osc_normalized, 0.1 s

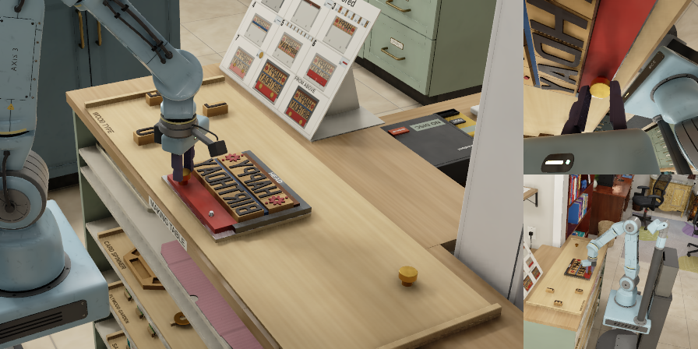R 346 -58 54, -1 1 -100, -81 -58 0, 28. Camera -199 -1320 860, 43 75 -51, 88 -48 3

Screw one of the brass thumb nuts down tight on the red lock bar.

[-0.002, 0.014, 0.000, 0.000, 0.000, -0.278, 0.99]
